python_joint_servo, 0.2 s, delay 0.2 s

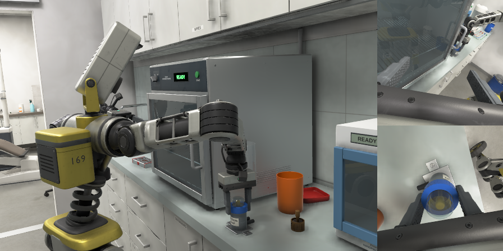R joints -1 104 -17 125 -89 67 152, 305 -386 68, 0 0 -100, -88 48 0, 58. L joints 23 43 14 138 -73 81 -11, 323 140 310, 26 -91 -33, -95 -29 5, 110. Torso joints 453. Base. Camera -531 -997 499, 71 69 -15, 69 -72 -6
right.servo_j([-0.024, 1.810, -0.305, 2.182, -1.557, 1.163, 2.646])
right.gripper.move(0.058)
left.servo_j([0.395, 0.747, 0.238, 2.405, -1.268, 1.406, -0.187])
left.gripper.move(0.110)
torso.move(0.453)
base.move(0.000, 0.000, 0.000)

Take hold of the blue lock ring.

right.servo_j([-0.034, 1.813, -0.299, 2.180, -1.554, 1.161, 2.132])
right.gripper.move(0.073)
